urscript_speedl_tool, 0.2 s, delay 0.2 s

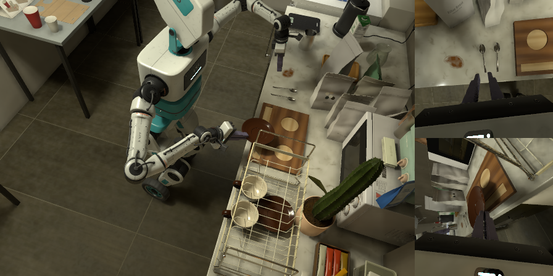R 244 1148 816, 78 50 37, -44 86 -24, 4. L 452 1090 1231, 20 98 -5, -25 0 -97, 24. Base. Camera 1238, 5 82 57, 100 -6 0

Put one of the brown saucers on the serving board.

speedl(in_tool([-0.052, -0.102, 0.213, -0.01, 0.25, 0.19]), a=5) # right
rq_move(255) # right
speedl(in_tool([0.000, 0.000, 0.000, 0.00, 0.00, 0.00]), a=5) # left
rq_move(207) # left
set_base([0.000, 0.000, 0.00])
